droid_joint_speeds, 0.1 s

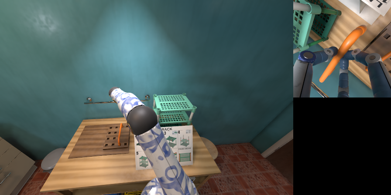R joints -39 37 -13 71 -17 78 -59, 562 186 298, 13 -39 -91, -1 92 -40, 9, tips 0 -18 146, 7 8 142, -5 8 142. Torso joints 583. Base. Camera 28 144 826, 83 -7 -56, -8 -100 0

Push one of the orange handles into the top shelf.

[0.23, -0.30, -0.04, -0.07, -0.04, 0.24, -0.37, 1.00, 0.000, 0.000, 0.000, 0.000, 0.000, 0.000, 0.000, 0.000, 0.000, 0.000, 0.000, 0.000, 0.00]
